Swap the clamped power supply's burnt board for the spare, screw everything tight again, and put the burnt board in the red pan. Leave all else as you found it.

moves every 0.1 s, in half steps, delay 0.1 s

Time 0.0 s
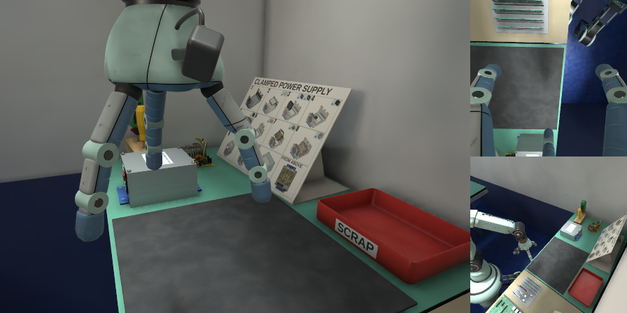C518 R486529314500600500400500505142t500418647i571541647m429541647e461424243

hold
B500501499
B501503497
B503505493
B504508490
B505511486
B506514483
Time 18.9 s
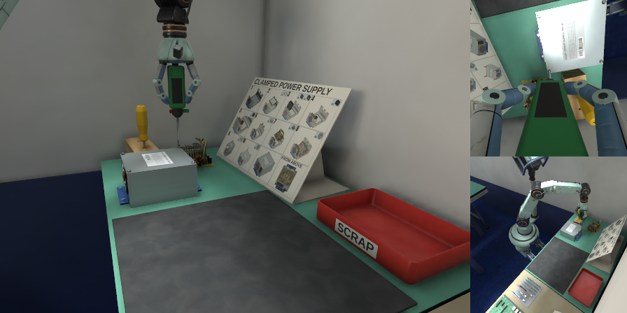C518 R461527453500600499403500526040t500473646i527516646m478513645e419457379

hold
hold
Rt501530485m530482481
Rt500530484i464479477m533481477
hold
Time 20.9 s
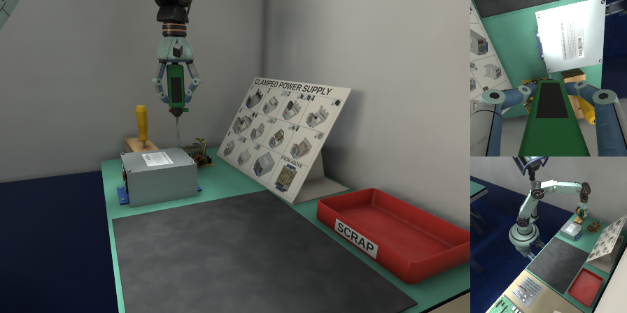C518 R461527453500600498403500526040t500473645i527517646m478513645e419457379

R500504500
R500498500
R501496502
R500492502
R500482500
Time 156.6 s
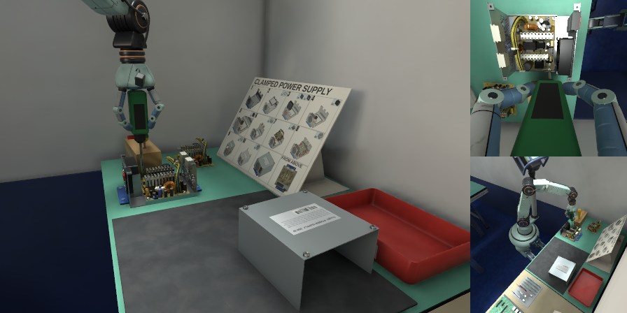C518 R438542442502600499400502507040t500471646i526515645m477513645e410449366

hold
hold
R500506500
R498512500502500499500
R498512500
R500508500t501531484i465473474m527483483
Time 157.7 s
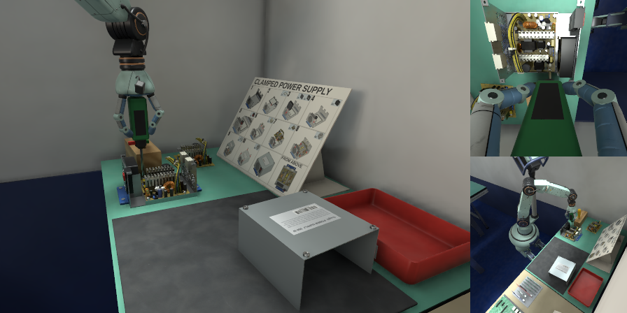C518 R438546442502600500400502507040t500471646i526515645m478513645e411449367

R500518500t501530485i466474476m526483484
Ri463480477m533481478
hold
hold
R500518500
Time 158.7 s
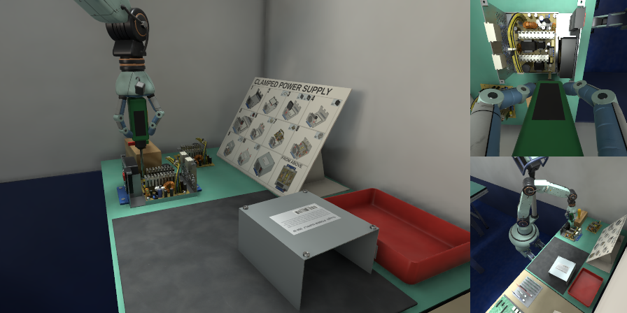C518 R438547442502600500400502507040t500472645i526516645m478513645e411449367

hold
R500518500
hold
hold
hold
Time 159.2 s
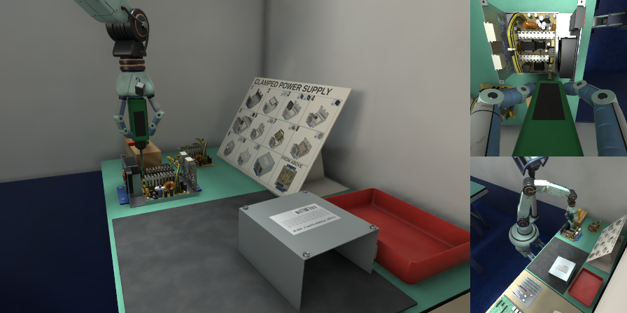C518 R438547442502600500400502507040t500472645i526516645m478513645e411449367

R500508500
R500498500
R500492500
R500484500
R500466500
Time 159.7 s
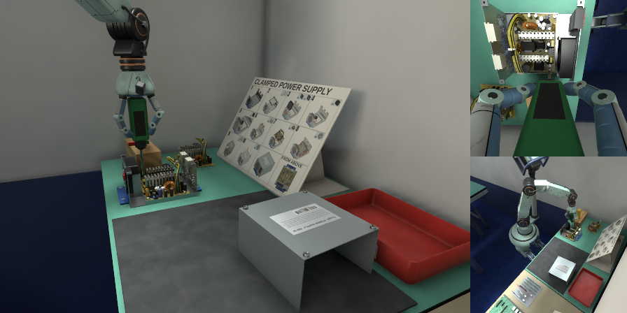C518 R438546442502600500400502507040t500472645i525516646m477513645e411449367

R500450500
R500438500
R500432500
R501430496
R505434487
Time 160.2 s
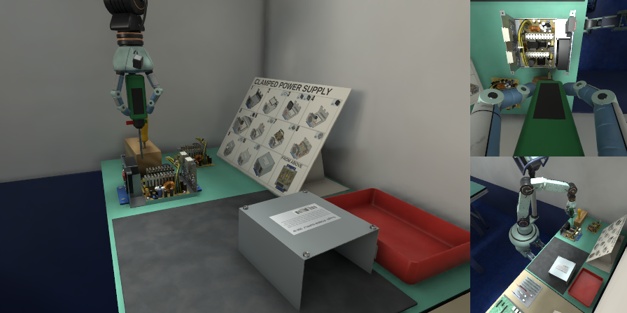C518 R438531442502600500400502507040t500472645i525516646m477513645e409447363

R516452461
R526474432
R532488417i465477477m534481477
R533496415
R533500415
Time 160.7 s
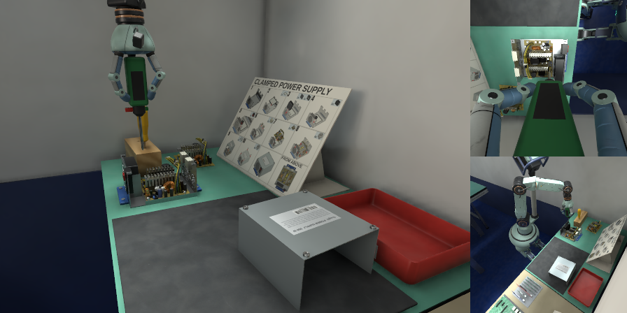C518 R444522426502600501400502507040t500472645i525516646m478513645e405444351

R531504423
R521526447
R511552472
R505564489
R503566497
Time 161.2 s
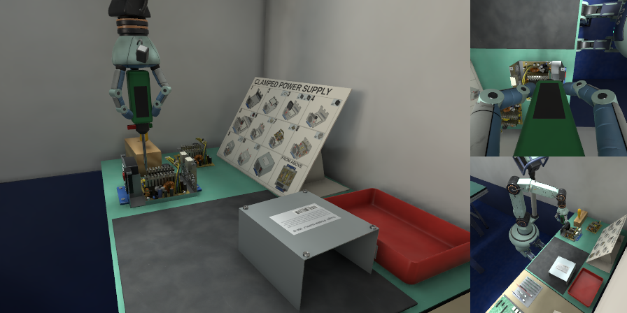C518 R450530412502600500400502507040t500472645i526516646m478513645e400443344

R500558500
R500544500
R500524500
hold
hold
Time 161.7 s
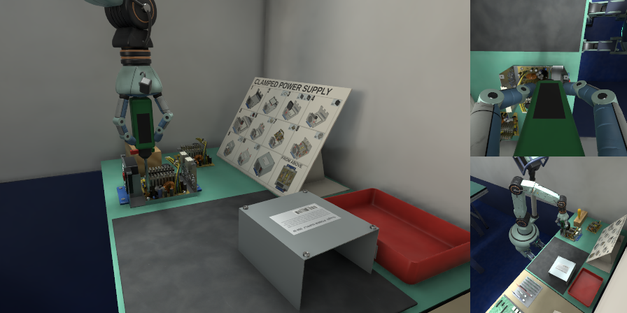C518 R450543411502600500400502507040t500472645i526516646m478513645e403443347

hold
R500504498
R500512498498500501500
hold
hold
hold
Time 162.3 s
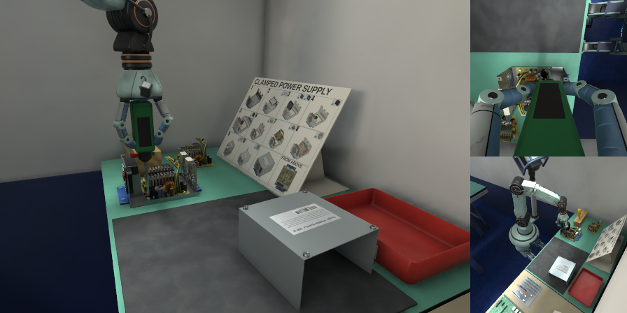C518 R450545411501600499400501507040t500472645i526516646m478513645e404444349

hold
R498502500
R498506501
R498508501
R498510500
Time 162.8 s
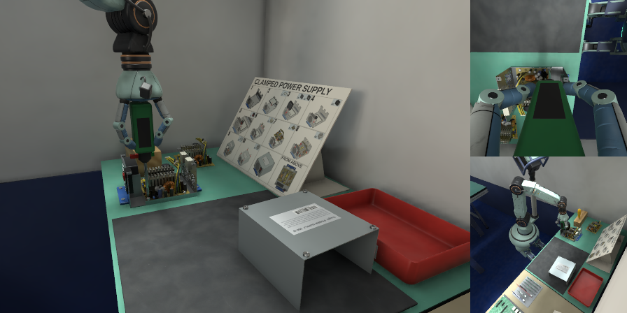C518 R450545411502600499400502507040t500472645i526516646m478513645e404444349

R500510498
R500510500
R500514500
R500516500
hold
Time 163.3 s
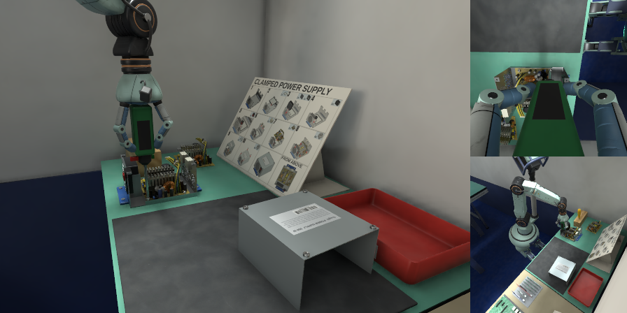C518 R450547411502600499400502507040t500472645i526516646m478513645e405444349

hold
R498516500
hold
hold
hold
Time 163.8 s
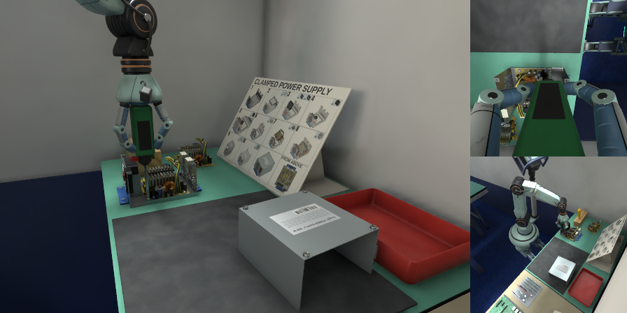C518 R450547411502600499400502507040t500472645i526516646m478513645e405444349

hold
R500516500
hold
hold
R498516500
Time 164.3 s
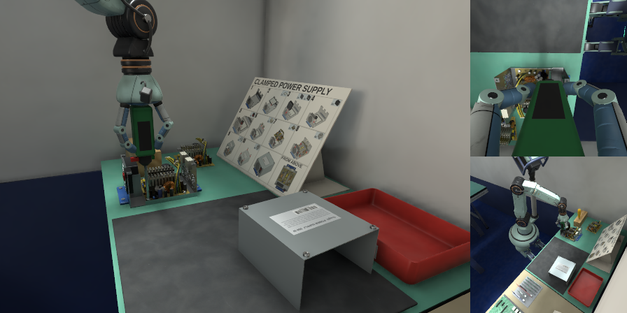C518 R450547411502600499400502507040t500472645i526516646m478513645e405444349

hold
hold
hold
R500506500
R500498500
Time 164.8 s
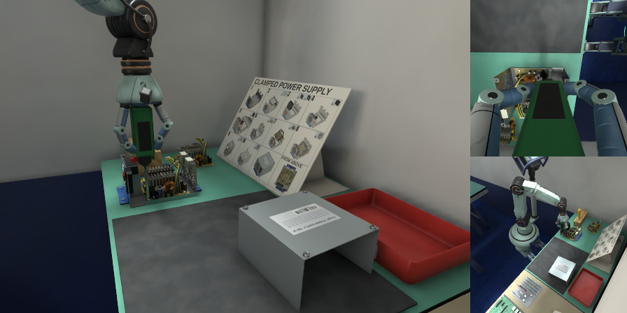C518 R450547411502600499400502507040t500472645i526516646m478513645e405444349

R500492500
R502484500
R511476498
R525472498
R544478506
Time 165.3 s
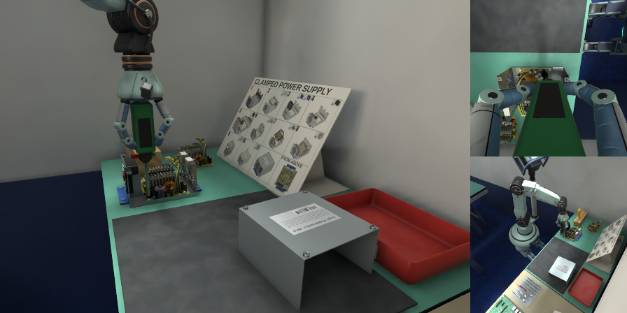C518 R450545411502600499400502507040t500472645i526516646m478513645e404444349

R556488515
R562496525
R562500533
R547504536
R529506534
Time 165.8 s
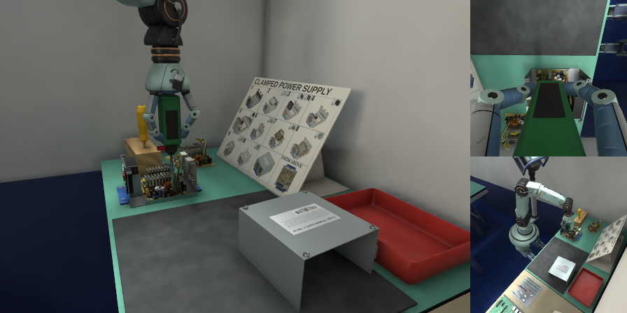C518 R466541416501600499400501507040t500472645i526516646m478513645e412447357

R514504520
hold
R500498500
hold
hold
